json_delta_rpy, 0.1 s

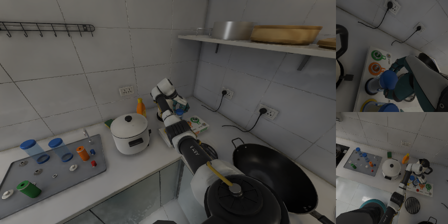R 478 -606 999, 0 0 -100, -59 -81 0, 50, tips 14 14 124, 24 79 126, 6 79 125, -10 43 56, -22 42 51. Base. Head -45 34. Camera 73 -67 1465, 56 -59 -58, -71 -71 2

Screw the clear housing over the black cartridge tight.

{"arm": {"grip": 0.36, "thumb": {"thumb_x": -0.9, "thumb_y": -8.6, "thumb_z": 2.8}, "index": {"index_x": 0.0, "index_y": 3.6, "index_z": 0.2}, "middle": {"middle_x": 0.0, "middle_y": 3.8, "middle_z": 0.8}}}
